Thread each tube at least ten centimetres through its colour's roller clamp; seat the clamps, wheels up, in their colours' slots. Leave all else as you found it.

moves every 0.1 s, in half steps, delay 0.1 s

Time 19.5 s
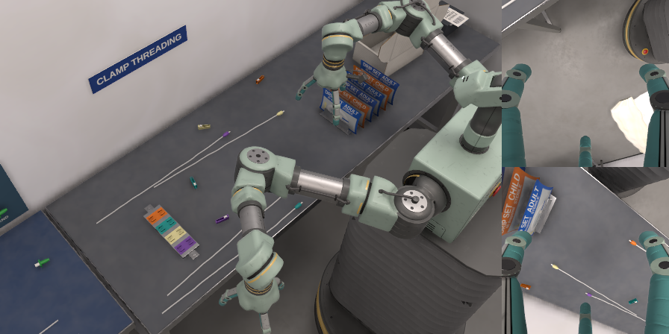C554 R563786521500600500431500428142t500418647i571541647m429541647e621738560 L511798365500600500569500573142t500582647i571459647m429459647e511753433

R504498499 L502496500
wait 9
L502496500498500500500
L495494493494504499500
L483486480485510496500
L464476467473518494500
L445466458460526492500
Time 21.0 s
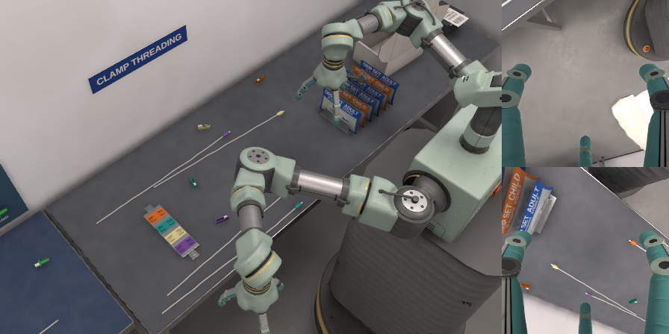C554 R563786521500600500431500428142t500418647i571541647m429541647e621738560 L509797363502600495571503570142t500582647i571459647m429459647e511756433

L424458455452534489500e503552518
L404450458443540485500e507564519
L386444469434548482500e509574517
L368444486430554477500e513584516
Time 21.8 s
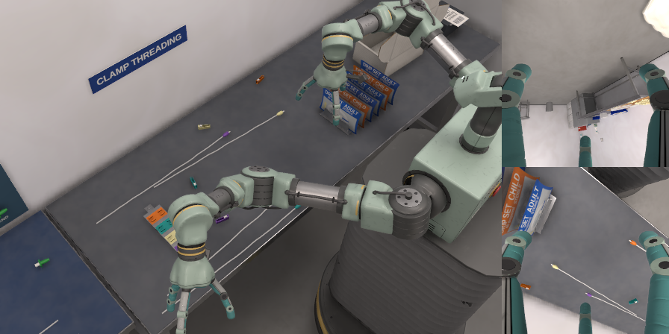C554 R563786521500600500431500428142t500418647i571541647m429541647e621738560 L469782355500569427599513512142t500582647i571459647m429459647e514781437

L366536590438562463500
L383556593446558464500
L405568590452552467500
L425570579461546470500
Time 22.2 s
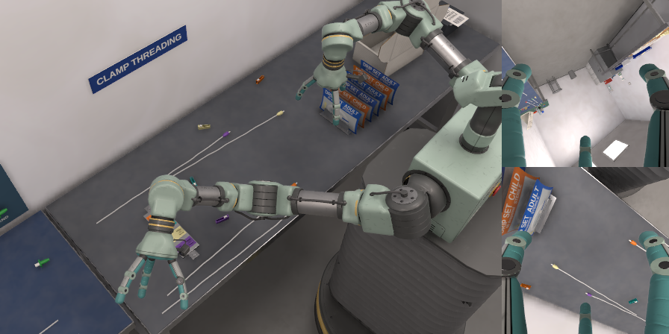C554 R563786521500600500431500428142t500418647i571541647m429541647e621738560 L448786368484543411597491478142t500582647i571459647m429459647e518792437

L447564565470536474500
L467548546479526483500
L484528527488514490500
hold
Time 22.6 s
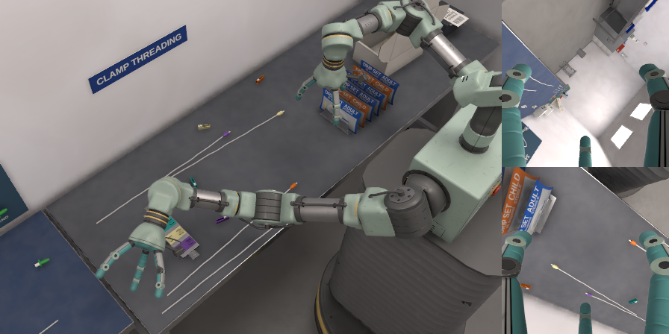C554 R563786521500600500431500428142t500418647i571541647m429541647e621738560 L436798380469528409587469461142t500582647i571459647m429459647e522801436

hold
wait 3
L504494499
L506492499
L508492499
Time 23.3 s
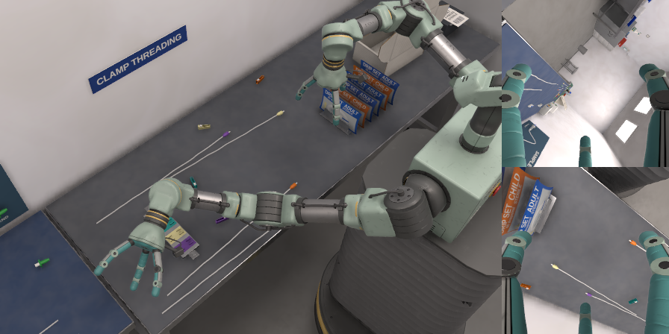C554 R563786521500600500431500428142t500418647i571541647m429541647e621738560 L435800382467527409585467459142t500582647i571459647m429459647e522803436

hold
hold
hold
L502494500
L498492500500504502500
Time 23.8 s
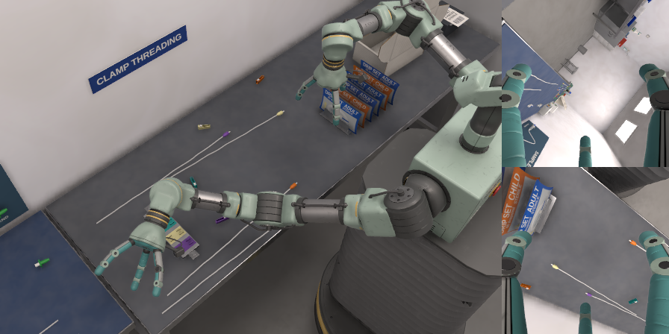C554 R563786521500600500431500428142t500418647i571541647m429541647e621738560 L435799382467527409585467459142t500582647i571459647m429459647e522803436

L488486502498508502500
L476480502495514505500
L460470504491518505500
L446462506487524506500
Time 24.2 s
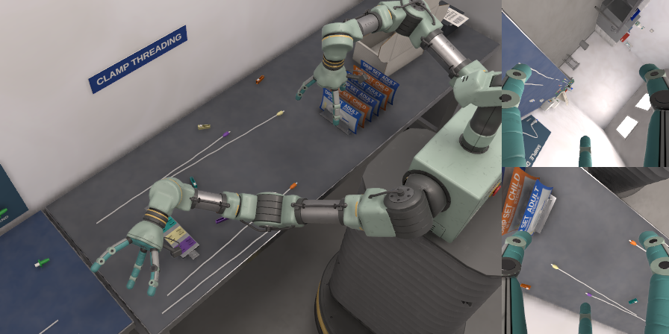C554 R563786521500600500431500428142t500418647i571541647m429541647e621738560 L432797382462525411583467455142t500582647i571459647m429459647e522803435

L433454511483532507500e484484476
L424448516479538507500
L416442521475544508500
L414438530471548509500
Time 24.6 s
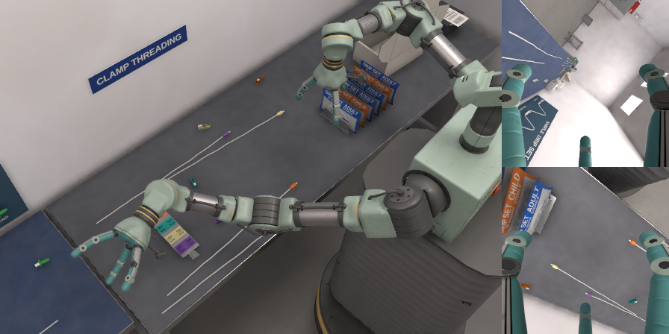C554 R563786521500600500431500428142t500418647i571541647m429541647e621738560 L419790384445514418575465444142t500582647i571459647m429459647e520801431

L413440536467552507500
L413444542462554506500
L416450548458556503500
L423458551456558501500
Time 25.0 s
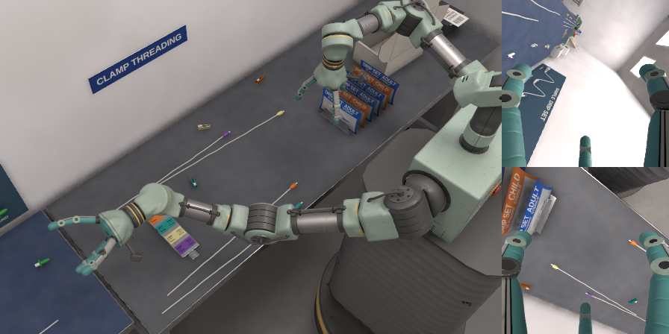C554 R563786521500600500431500428142t500418647i571541647m429541647e621738560 L400778392420495440555453431142t500582647i571459647m429459647e516797420

L431468553453558497500
L441480552453558495500
L453494548452558493500
L466506540452556493500
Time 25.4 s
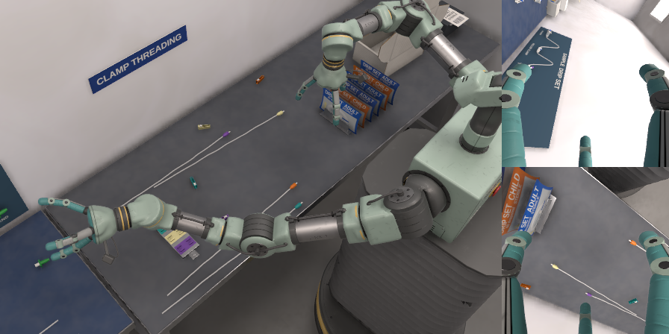C554 R563786521500600500431500428142t500418647i571541647m429541647e621738560 L388774403405484473530432433142t500582647i571459647m429459647e513794409

L479518532454552491500
L489528520456550491500
L500534510460546490500
L510538500462542490500
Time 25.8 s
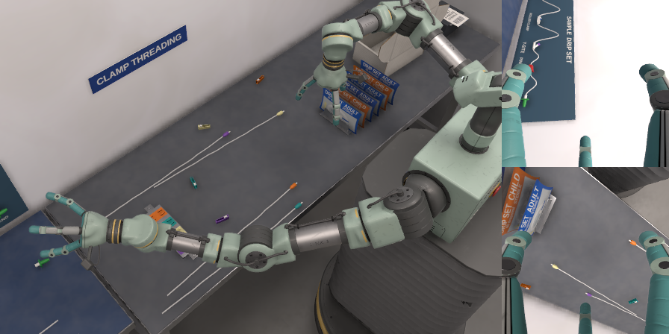C554 R563786521500600500431500428142t500418647i571541647m429541647e621738560 L384780408401487507508415448142t500582647i571459647m429459647e513790398

L517538491466538489500
L524536482470534489500
L527532478474530490500
L529530477478526491500e502480463
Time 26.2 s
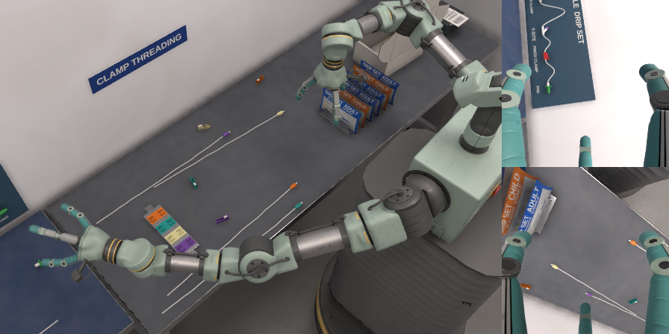C554 R563786521500600500431500428142t500418647i571541647m429541647e621738560 L385786407404495527494407463142t500582647i571459647m429459647e513787392

L527526476483522493500e502476473
L525518478485518494500
L523512480489514496500
L520506487491510495500
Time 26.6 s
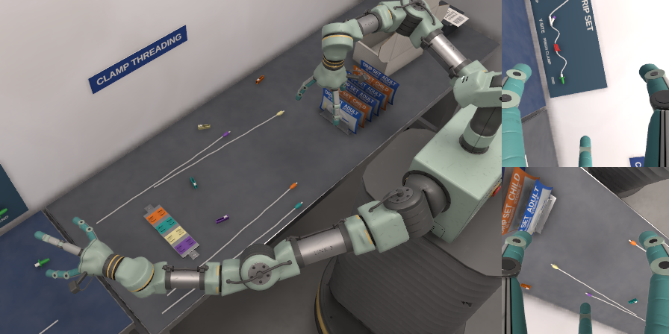C554 R563786521500600500431500428142t500418647i571541647m429541647e621738560 L389792403408503539486404475142t500582647i571459647m429459647e514784385

L515502492
hold
hold
hold
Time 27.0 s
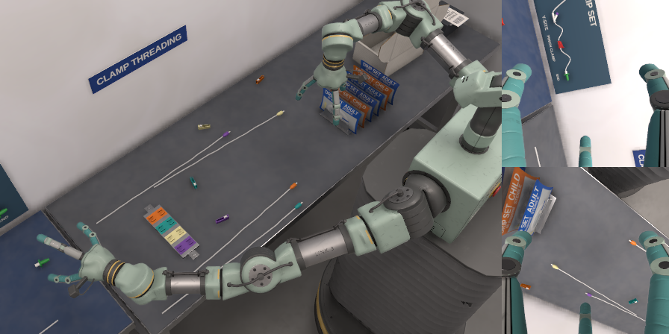C554 R563786521500600500431500428142t500418647i571541647m429541647e621738560 L390793401409506542484404478142t500582647i571459647m429459647e514783383

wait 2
L510494502
hold
L510494502
hold
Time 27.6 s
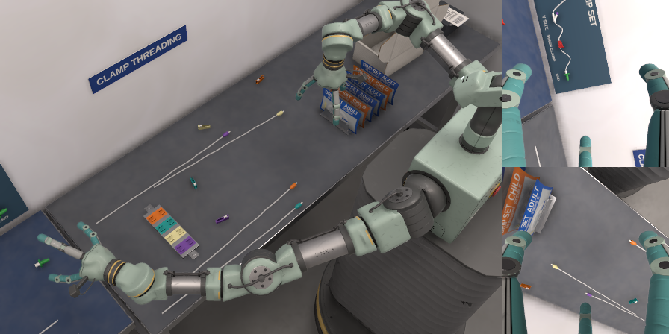C554 R563786521500600500431500428142t500418647i571541647m429541647e621738560 L390793401409506542484404478142t500582647i571459647m429459647e514784382

hold
L508496501
hold
L509494503498502502500
